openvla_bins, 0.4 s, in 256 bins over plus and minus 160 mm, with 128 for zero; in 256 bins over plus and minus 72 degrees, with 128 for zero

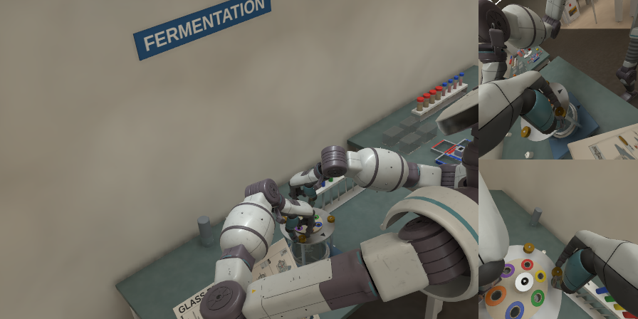R 233 164 1817, 11 82 57, -76 -30 58, 12, tips 20 35 153, 24 80 155, 8 54 81. L 210 255 1683, 13 82 56, -87 36 -33, 11, tips 21 -36 153, 23 -81 155, 9 -54 82. Base. Camera 1378, -12 -82 -55

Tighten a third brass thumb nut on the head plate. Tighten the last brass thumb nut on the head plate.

128 129 128 121 79 94 33 128 125 128 128 131 128 128 128 128 127 128 127 121 78 95 32 128 130 128 128 126 128 128 128 128 128 128 128
